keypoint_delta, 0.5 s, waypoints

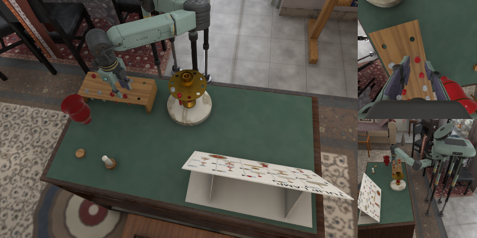R -295 783 569, 0 100 0, -44 0 -90, 36. Base. Camera 920, -8 88 48, 100 9 0

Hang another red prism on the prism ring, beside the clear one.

R499531499
